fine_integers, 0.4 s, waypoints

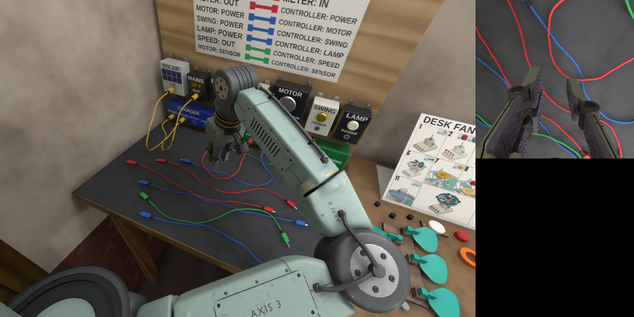R 663 31 108, 13 18 -97, 83 -56 0, 26. Base. Camera 252 -152 523, 70 22 -68, 36 -93 8
66305,3100,10781,-26726,-14118,-3036,2603,0,0,0

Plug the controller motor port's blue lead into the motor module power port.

65637,13241,8726,-23018,-19275,-2295,2603,5,-2,1
